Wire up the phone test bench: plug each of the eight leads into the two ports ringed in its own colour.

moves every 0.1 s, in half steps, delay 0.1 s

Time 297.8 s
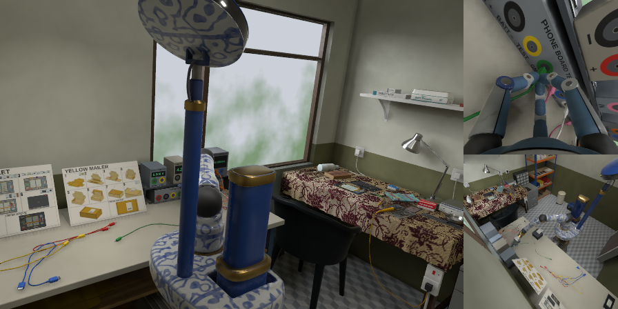C515 R448694723446547570554456571002t500488646i504502645m490504646e479609620

R482500518
R482500518
R486502514
hold
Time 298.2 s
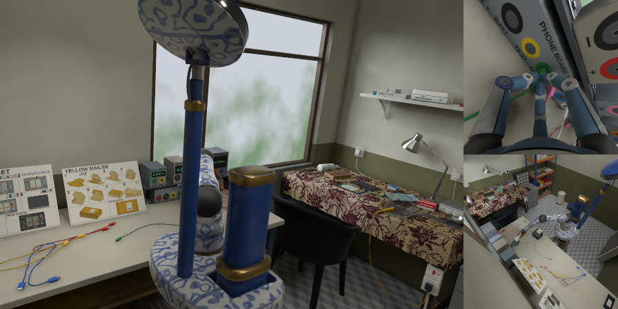C515 R447694724446547570554456572003t500488645i504502645m490504645e479610620

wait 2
R489502511i497498498
R492502508t500501499i502501499m502501499
R496502504t500494501i510506501m495505501
R499500499t500489501i515509502m490507501
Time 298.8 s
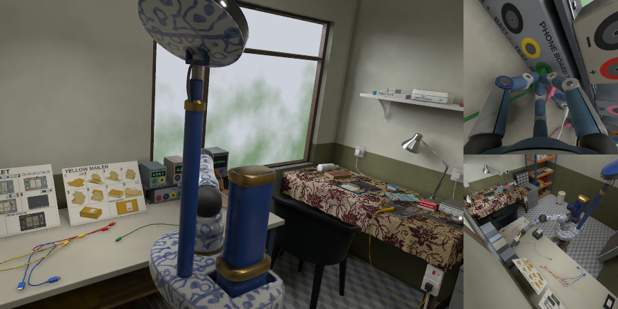C515 R447694724446547570554456572004t500488645i505503644m490504645e479610620

R506496492t500489502m490508502
R513490482
R518484476t500498500m497502500
R518480473499500499500m499500500
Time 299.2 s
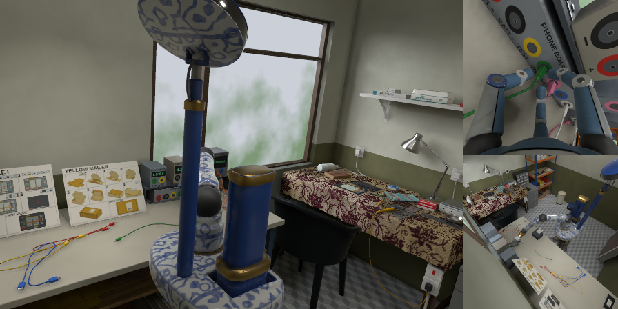C515 R449693721446546570554455571030t500477647i519511647m480512647e479607620

R515470456494502497500
R506462438492504494500t500503500i498499500m502499500
R477466424484508487500t500502500i497498499m503498499
R445476419476512482500t500506498i491495496m508495497
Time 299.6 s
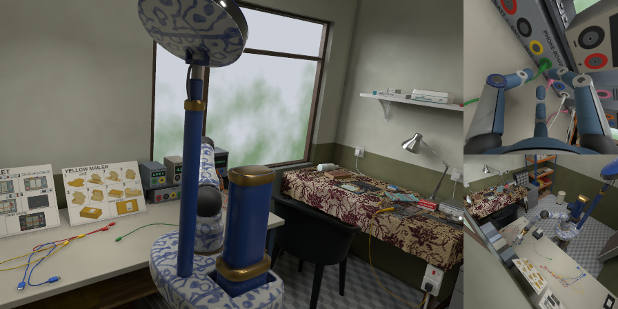C515 R451686710449551569555457572028t500478646i519511647m481511646e478595616

R429482418470514482500t500501500i498499500m501499500
R428484419470514482500t500505498i494497498m505497498
R425484419470512482500t500499501i504502502m498502502
R422484417469512483500
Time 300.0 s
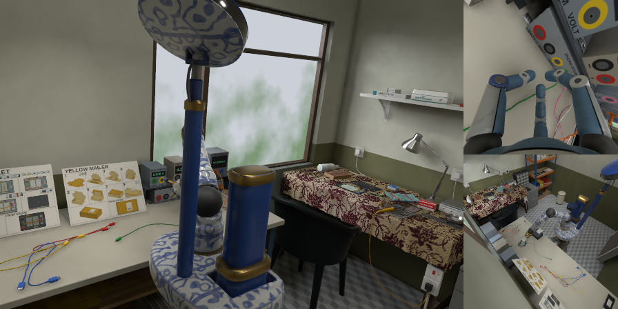C515 R437683693463570562557464574018t500482645i513508645m485508645e467578605

R425484419470514484500
R425486419476514487500
R425490417482514490500m499500500
R425494417487514493500e450484459
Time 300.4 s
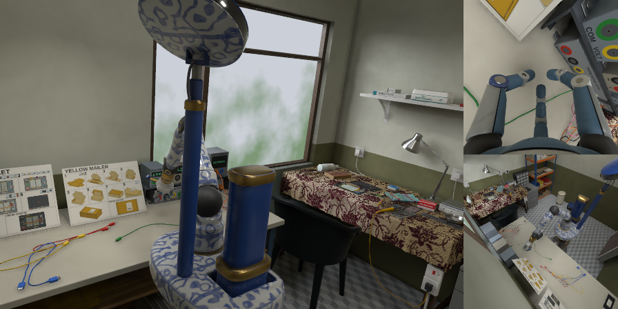C515 R422680675477583550561472574024t500480646i517510647m483510647e464569597

R426496418492514497500e432486446
R428498417494514497500
R428500417499516499500
R431500419500516500500
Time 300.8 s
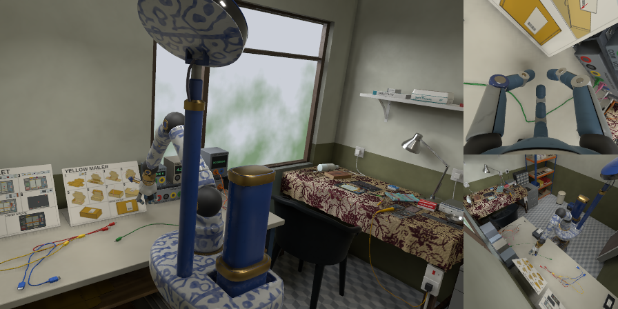C515 R408680659483586548567475570024t500480646i518510647m483510647e451566585

R428498419500514500500
R428498419499514499500
R428500419499514499500
R431502419499514499500e458512449
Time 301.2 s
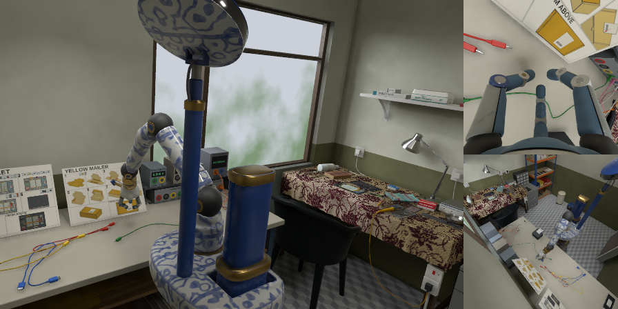C515 R391680639489587549575475561024t500480646i518510647m483510647e439566572

R428502417496514499500
R428500419493514499500
R429502421487514499500
R428504419482514499500
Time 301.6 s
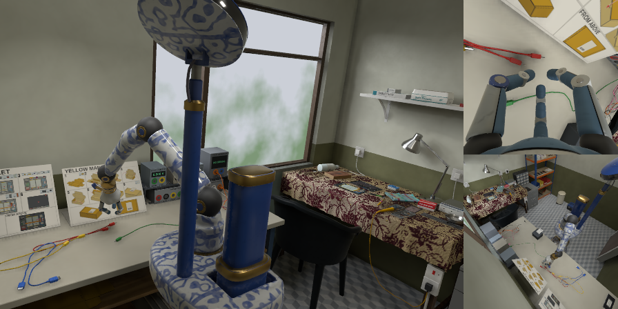C515 R375680622495588546581477553024t500480646i518510647m483510647e431569564

R426504418477512497500e479534518
R428506419473512499500e482542535
R428506422472514500500e482552541
R429504424473514501500e479558538
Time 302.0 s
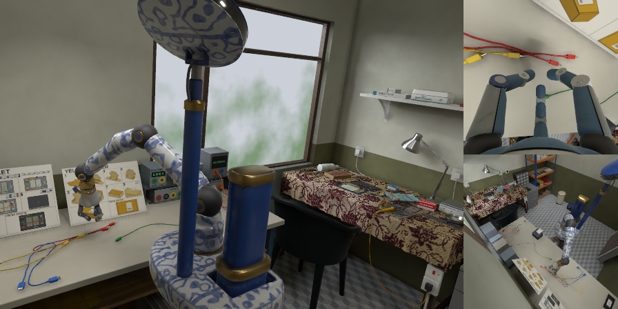C515 R360681603500595531586484548024t500480646i518510647m483510647e426577567

R431504425473514501500e475564528
R435508429475512503500e472566517
R450520448480510503500e476560510
R467532465486506503500e482552510
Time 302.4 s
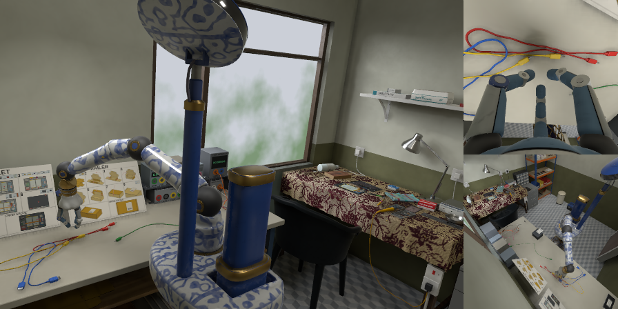C515 R346683587502599512591493542024t500480646i518510647m482510647e421590573

R483536480492504503500
R493532493
R500518497
hold
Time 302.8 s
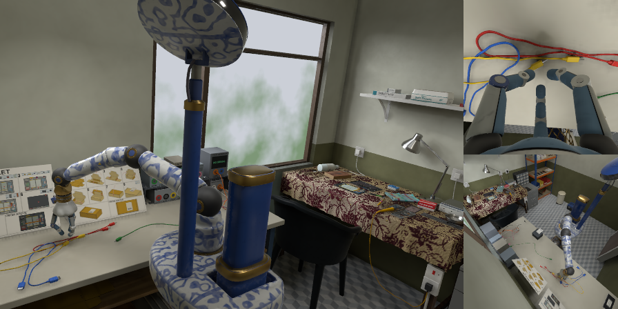C515 R342690584501600507592496540024t500480646i518510647m482510647e417599574

R501500501
hold
hold
hold
R499502496494500500500
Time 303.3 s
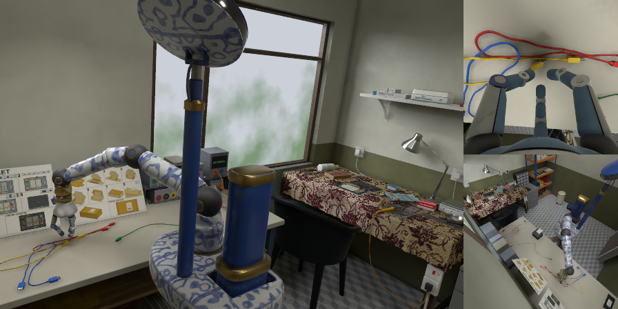C515 R342690584501600507592496540024t500480646i518510647m482510647e417599574

R496506493490500501500
R494512489486500503500
R491516486482500501500e504536524
R493516487482500501500
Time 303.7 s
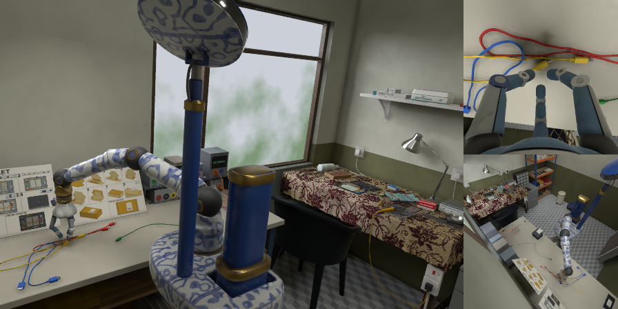C515 R341692581500600499592501540024t500480646i518510647m482510647e418601575

R494514492483500503500
R496514493489500503500
R497516494493500501500
R499516496e500520508
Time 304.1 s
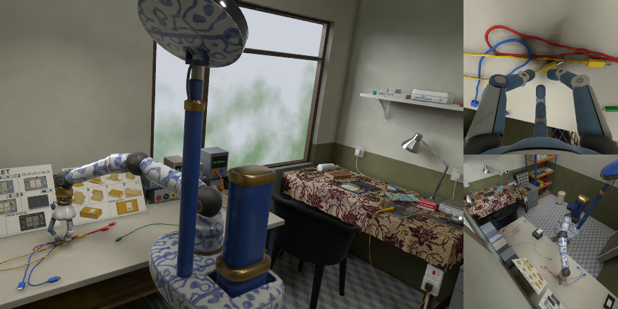C515 R340696579499599489592506540024t500480646i518510647m482510647e418608579

R501512499e500518511
R500508500
hold
R500500500
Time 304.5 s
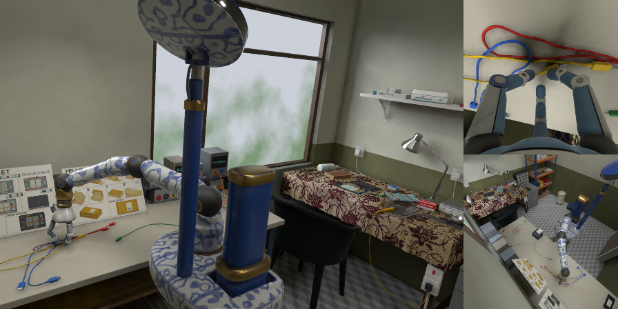C515 R340698579499599488592506540024t500480646i518510647m482510647e418611581

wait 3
R500500500
R500502500
R503502500
R504502499
R507502499
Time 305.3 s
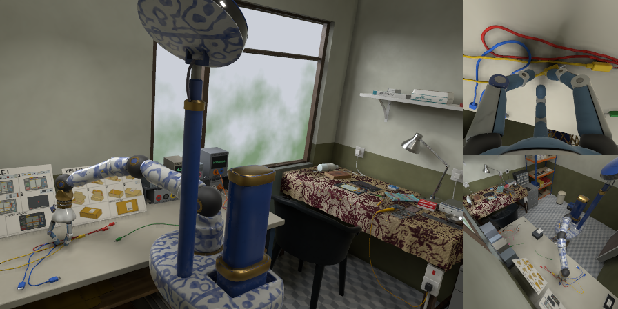C515 R340698579499599488592506540024t500480646i518510646m482510647e418611581

R510500499
R510500499i500501501
R511500497
R513502499
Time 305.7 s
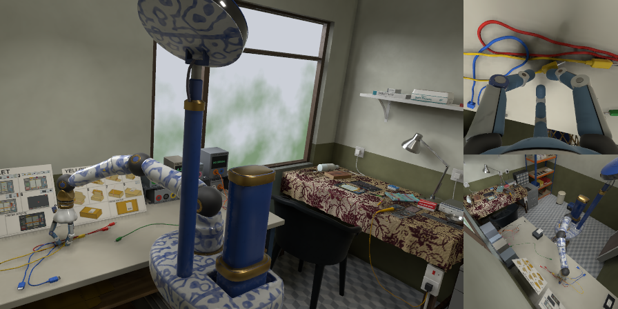C515 R342698579499599488592506540024t500480646i517509646m482510647e419609582

R513502499i500502501
R513500499i501502501
R510500499
R507500499i501500500
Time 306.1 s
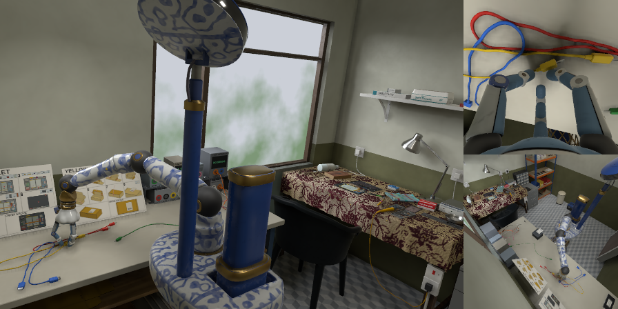C515 R344698578498599488592506540024t500480646i517510647m482510647e421607584

R504500499
R504500499
hold
hold
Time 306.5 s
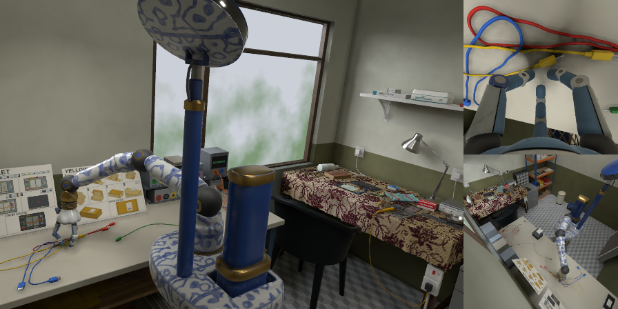C515 R346699578498599488592506540024t500480646i517511647m482510647e422606584

R500500500
hold
R500498500
R500488500
R500476503501500499500
R501472510508502497500
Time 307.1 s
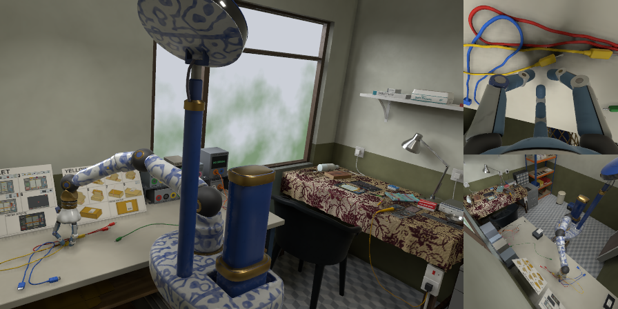C515 R346697578499599488592506540024t500480646i518511647m482510647e422605585

R500476514516504499500
R503480517518504499500
R501480518520504497500
R501486516517504497500
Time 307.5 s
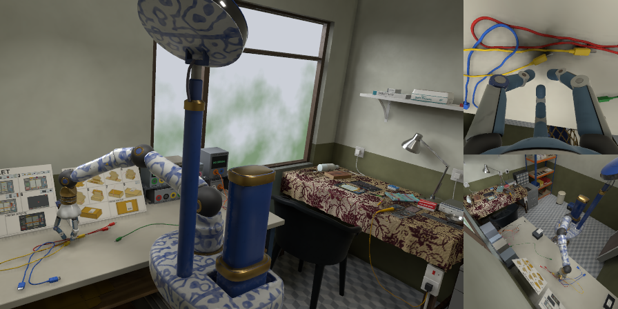C515 R346693581500600497593501538024t500480646i518511647m482510647e422601582

R501490510513502499500
R503496506
hold
hold
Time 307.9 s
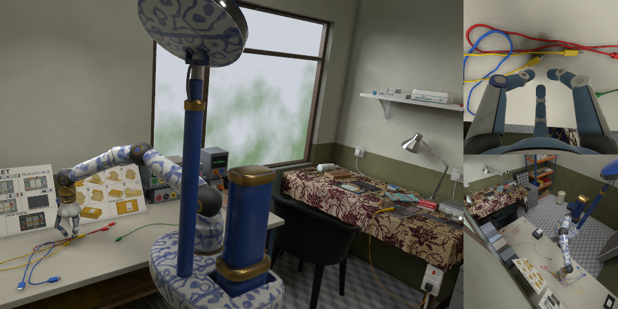C515 R346690584501600506593497536024t500480646i518511647m482510647e421598580

hold
R494510500501502499500
R490522501501504499500
R487528501500504500500
R486528503500504500500
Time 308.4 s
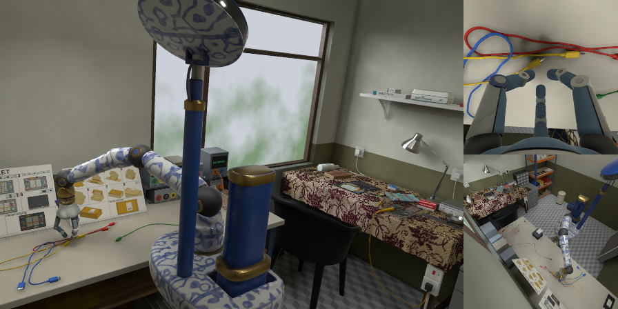C515 R346692584502600507594496535024t500480646i518511647m482510647e419601579

R487528501
R489524503501504501500
R493518501501502501500
R497514500
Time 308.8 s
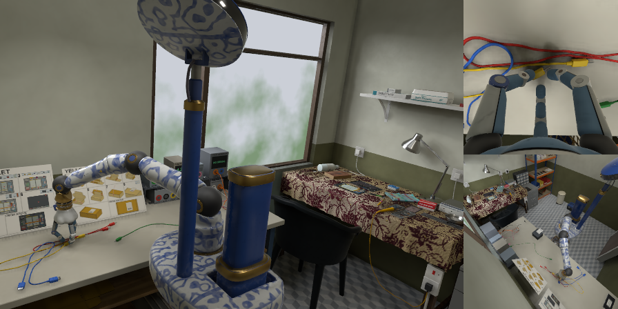C515 R343698584502600507594496533024t500480646i518511647m482510647e417607577

R500512500
R500512500
hold
hold
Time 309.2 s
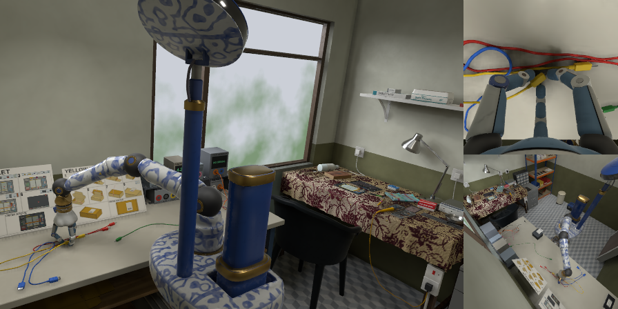C515 R342701585502600507595496532024t500480646i518511647m482510647e416609577

Ri500499499
Rt500498501
hold
hold
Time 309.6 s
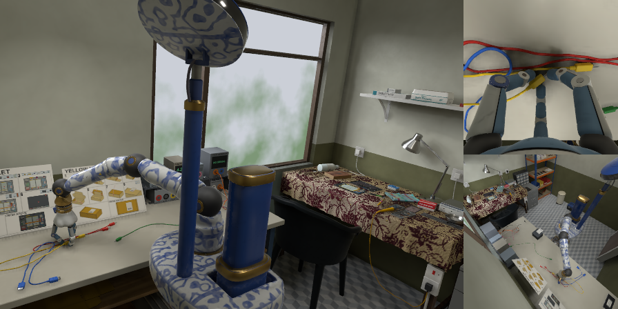C515 R342701585502600507595496532024t500481646i518510646m483510646e416609577

R501504499t500499501m500499500
Rt500503500i497498500m504497500
hold
Rt500503500i496498500m503498500
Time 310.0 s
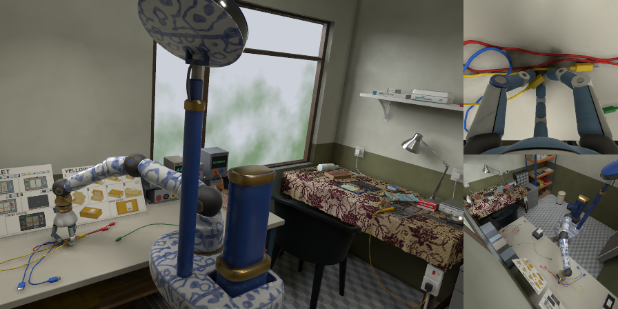C515 R342701584501600507595496532023t500481646i518510646m483510646e416609577

Ri498499499m502499499
R503504500501500499500t500505498i494497497m506497497
R501504499516500496500i494497497m507496497
R501502496530500493500
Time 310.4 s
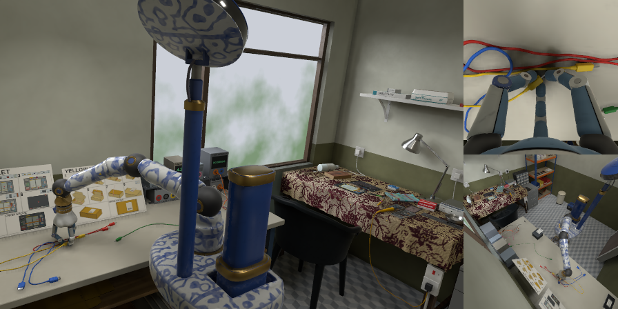C515 R342702584501600507595496532015t500485646i514508645m487507646e416609577

R500502494537500491500m504497498
R501502496537500491500i499500500m504496498
R501502496538500493500i500500501m504495497
R501502496540500491500
